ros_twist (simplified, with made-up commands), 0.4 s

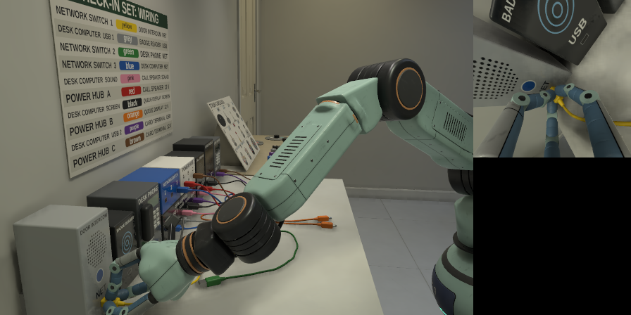R 649 413 38, 85 -1 -52, -52 1 -85, 4, tips 0 -1 143, 12 6 146, -12 7 145. Base. Camera 354 903 381, 18 -96 -22, -98 -19 -1

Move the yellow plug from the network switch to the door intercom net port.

twist: {linear: {x: -0.013, y: 0.001, z: -0.001}, angular: {x: 0.00, y: 0.00, z: 0.00}}
gripper: {position: 0.000}
thumb: {thumb_x: 0.000, thumb_y: -0.029, thumb_z: 0.018}
index: {index_x: 0.055, index_y: 0.029, index_z: 0.039}
middle: {middle_x: -0.054, middle_y: 0.028, middle_z: 0.038}
cmd_vel: {linear: {x: 0.001, y: 0.000}, angular: {z: -0.001}}
